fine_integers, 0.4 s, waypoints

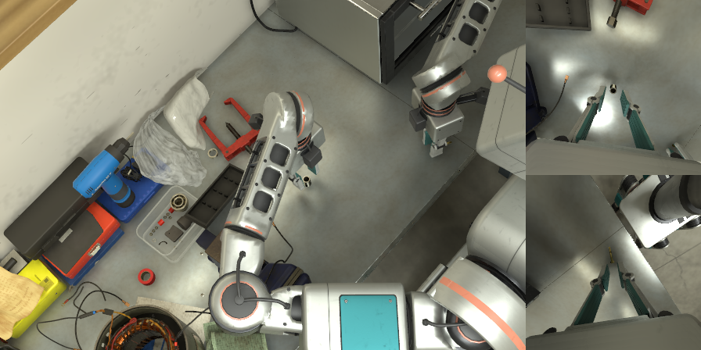R 372 -5 32, 1 0 -100, -91 42 -1, 19. L 525 221 51, 0 0 -100, 0 -100 0, 34. Camera 14 547 1387, 39 -18 -90, -71 -68 -17
37247,-516,3172,-16818,26437,-59,1941,52462,22050,5136,-31412,-12,-12,3398

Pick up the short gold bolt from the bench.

37242,-462,1540,-16701,26512,-60,1943,52548,22076,2642,-31411,-11,-10,3401
